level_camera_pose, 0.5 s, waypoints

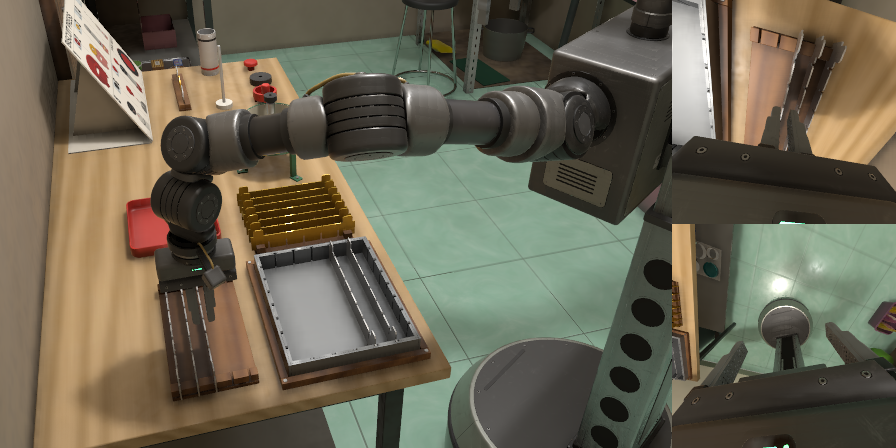R 339 492 1450, 0 100 0, 68 0 73, 110. L -202 749 813, 0 100 0, -96 0 -27, 11. Camera 826, 0 58 81, 100 0 0
R585623612500600500568500573110 L449687453500600500404500473011

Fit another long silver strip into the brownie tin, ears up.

R585623613500600500568500573110 L450700454500600500404500472011
